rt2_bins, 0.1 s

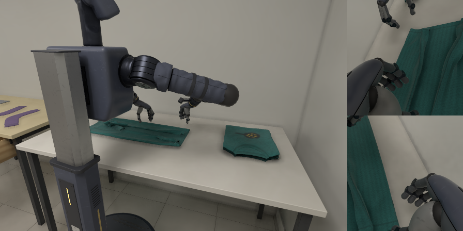R 526 -216 96, 6 6 -100, 63 78 8, 50, tips 15 14 124, 21 79 125, 4 79 125, -13 80 121, -28 82 109. L 407 1 98, 1 0 -100, -73 68 0, 50, tips 15 -14 124, 21 -79 125, 4 -79 125, -13 -80 122, -28 -82 110. Base. Camera -563 -610 539, 86 37 -34, 40 -92 1

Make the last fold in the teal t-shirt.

0 130 128 128 127 128 136 123 128 128 128 128 128 128 128 128 128 128 128 128 128 128 128 126 116 127 127 128 120 123 128 128 128 128 128 128 128 128 128 128 128 128 128 128 128 128 128 128
